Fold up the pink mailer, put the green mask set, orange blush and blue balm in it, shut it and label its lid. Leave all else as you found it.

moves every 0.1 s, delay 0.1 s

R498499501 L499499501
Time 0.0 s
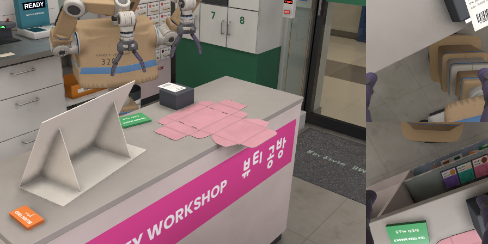C525 R444658729500600500592500539126t500426646i500574647e388584741 L509647766500600500408500461126t500575646i500426647e525579819

B501503505
B503510516
L500499501 B505518531
B507527546
B509534559
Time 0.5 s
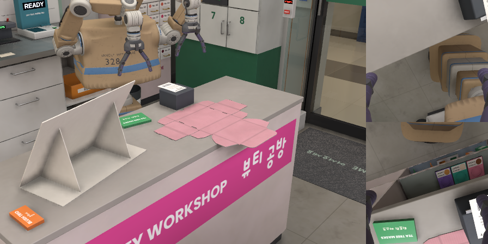C525 R454658732500600500589500545126t500426646i500574647e395584740 L517647772500600501411500455126t500575646i500426647e529579825

R502499502 B511538566
B511540568
B510541568
B509537563
B508532554
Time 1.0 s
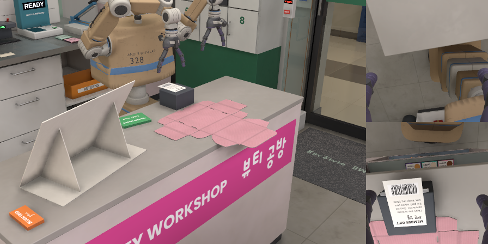C525 R496658748499600500576500565126t500426646i500574647e435584741 L547647804500600500424500434126t500575646i500426647e543579856

B507525543
B505517529
B503508514
hold
hold
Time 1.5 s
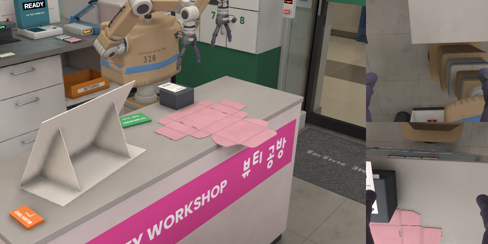C525 R512658759500600500567500574126t500426646i500574647e456584745 L556647820500600500433500426126t500575646i500426647e548579874

hold
R500499502
L500499501
hold
hold
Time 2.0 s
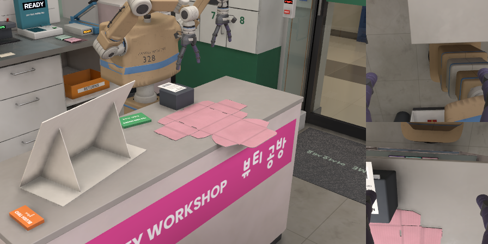C525 R512658759500600500567500574126t500426646i500574647e456584746 L556647820500600500433500426126t500575646i500426647e548579875

hold
hold
R496498484497485498500t500504500i500496500 L499500483497502498500t500496500i500505500
R494497467494470496500t500512500i500488500 L498501466494504496500t500488500i500512500
R492497460492464496500 L497502458492505495500t500488500i500512500
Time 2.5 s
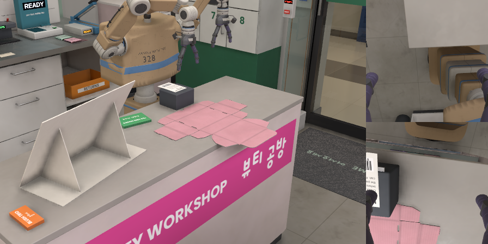C525 R512658754502600497555502583126t500428646i500571647e455584745 L557647815502600497431499428126t500572646i500429647e548579873

R493497462492465497500t500510500i500489500 L498502460492505495500t500490500i500511500
R494496463490464498500t500507500i500491500 L499502461492505495500t500494500i500504500
R493496463490465499500t500506500i500496500 L499502460491505495500t500497500i500500499
R493496461489465500500t500505500i500496500e487499486 L499502459491506495500t500498501i500512501
R493496461488465501500t500497500i500496500e490505480 L499502459492505494500t500501500i500502500
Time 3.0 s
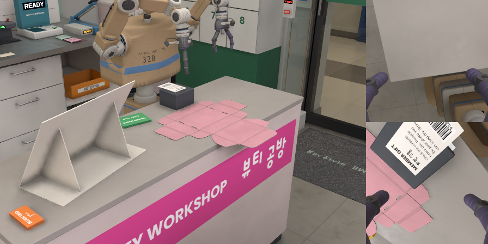C525 R509656733512598485493515599097t500443646i500557647e444579739 L557649792510598483424496435102t500559646i500440647e549580861

R493497461487465502500t500507501i500479500e490506480 L499502459492505494500t500497500i500508501
R493497462487465503500t500502500i500499500e489506481 L499502460492505494500t500484500i500521500
R494497462486465503500t500512500i500486500e488504483 L499502460492505494500t500499499i500497499
R494497463485466504500t500498499i500509499e488506483 L499502460492505494500
R494496463485467505500t500497499e488506485 L499502461492505494500i500486499
